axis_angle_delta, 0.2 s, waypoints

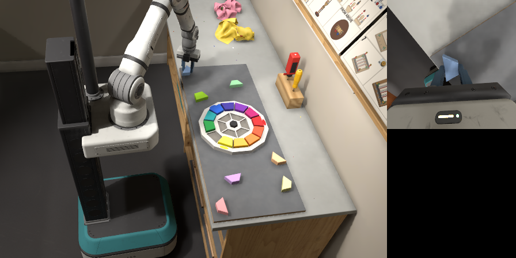R 396 424 40, 0 -2 -100, 88 -48 1, 34. Base. Camera 26 -1119 1311, 18 65 -74, 98 -20 6

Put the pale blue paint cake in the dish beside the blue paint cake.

position: 0.3 -0.9 2.6; rotation: 0.00 0.00 -1.00 1.0; gripper: 0.1
base: 0.0 0.0 0.0
